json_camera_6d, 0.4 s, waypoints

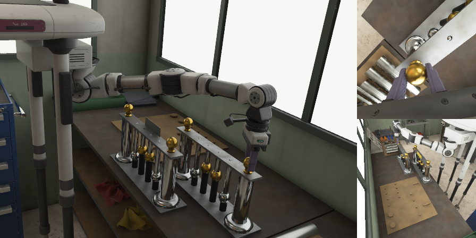R 222 141 1096, -9 93 37, -5 -37 93, 36. Base. Camera 1563, 9 -93 -36
{"arm": {"position": [0.222, 0.141, 1.096], "rotation": [-0.995, -0.066, -0.081, -0.051, -0.372, 0.927], "gripper": 0.036}, "base": [0.000, 0.000, 0.000]}

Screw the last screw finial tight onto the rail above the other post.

{"arm": {"position": [0.222, 0.139, 1.095], "rotation": [-0.995, -0.072, -0.064, -0.033, -0.370, 0.928], "gripper": 0.070}, "base": [0.000, 0.000, 0.000]}
